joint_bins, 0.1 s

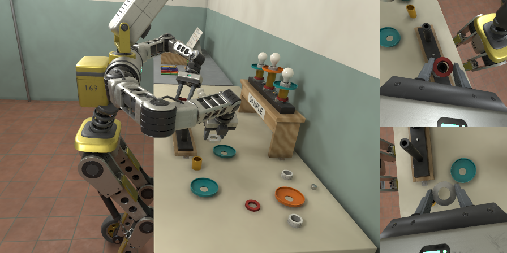R joints 96 70 -99 112 -63 69 -59, 387 -210 123, -5 50 -86, 100 9 0, 53. L joints 100 55 -99 123 -50 64 -62, 296 82 164, -33 -56 -77, -87 50 1, 46. Torso joints 377. Base. Camera 153 -1155 618, 13 89 -43, 99 -12 7

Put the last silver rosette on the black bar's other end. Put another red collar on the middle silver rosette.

128 117 131 137 127 127 135 91 128 128 128 128 128 128 128 66 128 128 128 128
